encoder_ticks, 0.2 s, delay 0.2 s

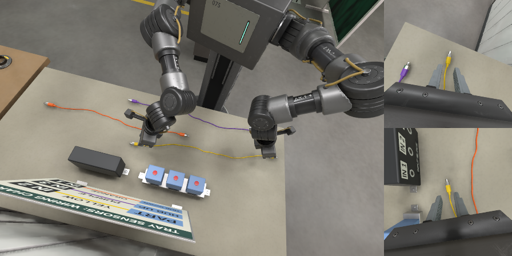R joints 101 -19 -131 45 -78 21 35, 646 -57 66, 17 -33 -93, -89 -46 0, 28. L joints 116 30 -140 118 -78 12 103, 405 403 63, -23 46 -86, 89 46 0, 28. Torso joints 712. Base. Camera 854 190 759, -46 -14 -88, -50 86 13
3198,1831,553,2564,1162,2285,2443,28,3363,2389,452,3394,1158,2183,3218,28,712,0,0,2048

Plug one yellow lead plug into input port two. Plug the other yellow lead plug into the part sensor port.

3185,1835,548,2559,1168,2278,2446,28,3350,2397,446,3392,1163,2164,3214,28,712,0,0,2048
